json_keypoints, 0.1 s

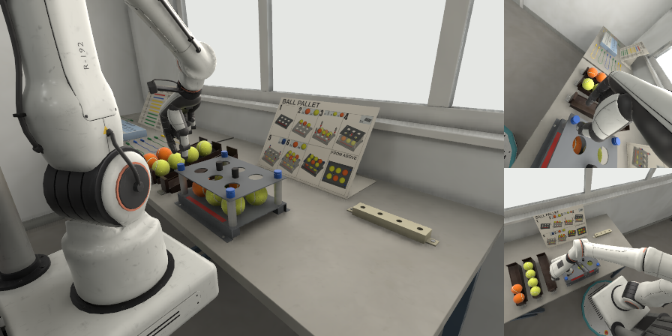R 390 287 172, 0 0 -100, 18 98 0, 29, tips 21 31 177, 22 102 178, 9 61 104, -14 57 93, -31 56 82. Base. Camera -85 -450 436, 69 63 -37, 66 -75 -4
{"arm": {"points": [389.9, 287.6, 291.6, 385.6, 263.0, 171.6, 394.7, 311.6, 171.5], "thumb": [21.1, 31.1, 176.5], "index": [21.7, 102.3, 178.0], "middle": [9.0, 61.3, 104.3], "ring": [-14.0, 57.2, 92.9], "little": [-30.6, 56.2, 82.5]}, "base": [0.0, 0.0, 0.000]}

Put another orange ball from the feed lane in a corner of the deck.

{"arm": {"points": [405.1, 325.5, 312.1, 401.3, 292.2, 192.1, 409.4, 358.2, 192.0], "thumb": [21.1, 19.1, 176.5], "index": [21.5, 113.2, 177.8], "middle": [8.3, 61.6, 105.4], "ring": [-14.0, 57.2, 93.3], "little": [-29.9, 56.3, 83.9]}}
